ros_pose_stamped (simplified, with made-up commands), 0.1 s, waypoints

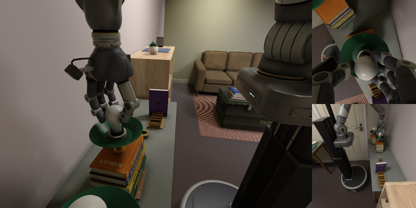R 548 201 294, 0 0 -100, 91 -42 0, 47, tips 0 -32 175, 30 23 177, 0 39 178, -30 24 177. Base. Camera 385 532 510, 13 -88 -46, -99 -16 2
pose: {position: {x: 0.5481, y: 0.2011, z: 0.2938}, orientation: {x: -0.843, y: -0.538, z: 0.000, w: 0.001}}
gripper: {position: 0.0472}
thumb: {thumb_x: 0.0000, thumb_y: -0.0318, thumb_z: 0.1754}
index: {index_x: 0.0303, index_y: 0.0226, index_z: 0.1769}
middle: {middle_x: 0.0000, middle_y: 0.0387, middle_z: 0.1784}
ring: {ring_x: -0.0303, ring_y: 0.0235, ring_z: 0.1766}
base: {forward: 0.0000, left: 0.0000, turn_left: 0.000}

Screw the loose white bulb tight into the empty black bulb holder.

pose: {position: {x: 0.5501, y: 0.2012, z: 0.2947}, orientation: {x: -0.957, y: -0.291, z: 0.000, w: 0.001}}
gripper: {position: 0.0327}
thumb: {thumb_x: 0.0000, thumb_y: -0.0078, thumb_z: 0.1670}
index: {index_x: 0.0303, index_y: 0.0135, index_z: 0.1740}
middle: {middle_x: 0.0000, middle_y: 0.0180, middle_z: 0.1735}
ring: {ring_x: -0.0303, ring_y: 0.0146, ring_z: 0.1739}
